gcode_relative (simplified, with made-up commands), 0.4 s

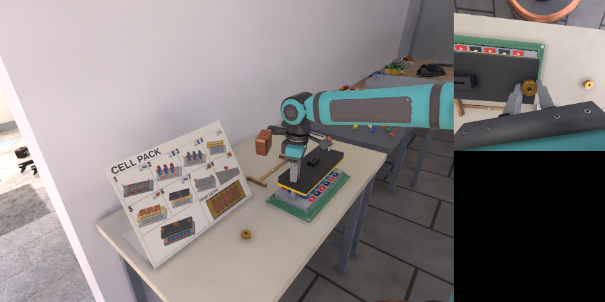R 535 34 128, -1 0 -100, -45 89 1, 29. Base. Camera 93 638 605, 71 -53 -46, -62 -78 -5

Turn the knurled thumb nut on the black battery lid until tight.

G91 G1 X-0.4 Y0.8 Z-0.2 A0.0 B0.0 C-46.2 S0.0
